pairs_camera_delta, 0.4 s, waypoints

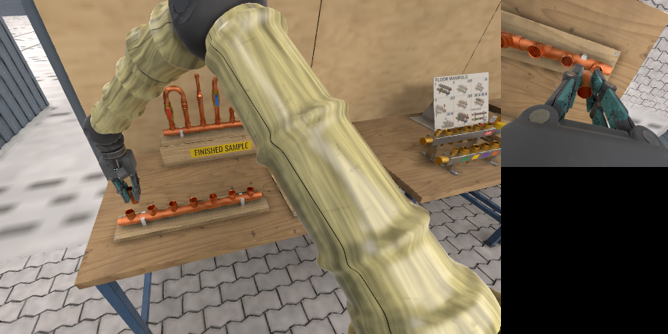R -382 83 740, 1 80 60, -96 17 -21, 18. Base. Head -14 37. Camera 649, 0 -80 -60

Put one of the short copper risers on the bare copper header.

position x=-22 y=+10 z=+0 rotation rx=+0.0 ry=-0.3 rz=+0.3 grip=-18 | base forward=+0 left=+0 turn_left=+0.0 | head pan=+0.1 tilt=+0.0
